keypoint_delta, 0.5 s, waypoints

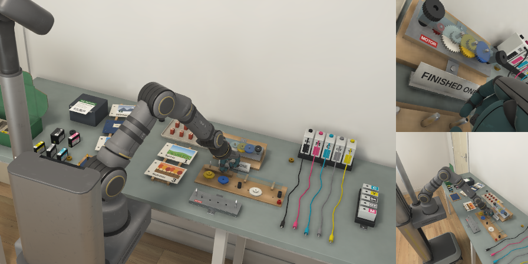R 191 1140 1431, 0 100 0, 82 0 57, 8, tips 14 25 91, 15 54 92, 5 37 62. Base. Camera 1166, 4 56 83, 100 -7 0

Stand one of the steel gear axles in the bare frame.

R500500500506501504494501496t500505500i501493500m500500499 B500500500
